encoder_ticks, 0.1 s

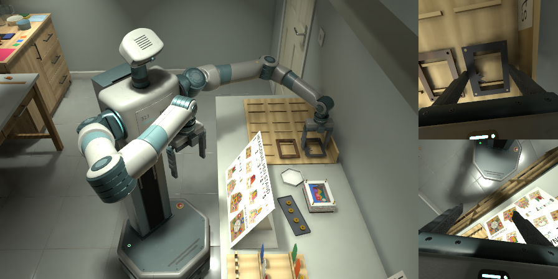R joints 113 22 -82 132 -64 88 -69, 359 -44 336, 0 0 -100, 0 100 0, 128. L joints 53 78 -65 81 85 -77 -43, 504 675 36, 0 0 -100, 71 71 0, 104. Torso joints 740. Base. Camera 1036 -586 1227, -54 52 -67, 71 71 -3
3328,2302,1109,3550,1321,3046,1258,128,2651,2936,1303,2973,3010,1169,1559,104,740,0,0,2048

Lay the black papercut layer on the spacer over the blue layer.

3328,2303,1110,3551,1321,3046,1258,128,2668,2947,1314,2987,3013,1140,1563,100,740,0,0,2048
